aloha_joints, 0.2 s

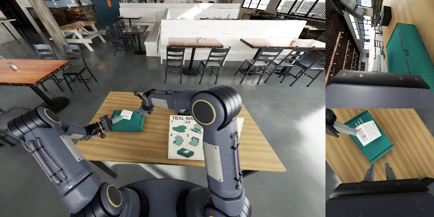R joints -42 46 -9 84 -10 34 -17, 528 127 211, 35 31 -88, 83 -55 13, 30. L joints 35 46 -9 95 81 76 118, 538 300 144, 63 -76 -13, -9 10 -99, 0. Torso joints 509. Base. Head 0 46. Camera 54 2 744, 69 0 -72, 0 -100 0
[0.605, 0.808, -0.149, 1.651, 1.418, 1.319, 2.051, 0.00, -0.742, 0.810, -0.165, 1.470, -0.179, 0.589, -0.301, 0.27, 0.509, 0.000, 0.000, 0.000, 0.002, 0.801]

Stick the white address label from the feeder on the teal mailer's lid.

[0.605, 0.809, -0.149, 1.651, 1.418, 1.320, 2.051, 0.00, -0.707, 0.923, -0.138, 1.301, -0.138, 0.573, -0.276, 0.27, 0.509, 0.000, 0.000, 0.001, 0.003, 0.801]
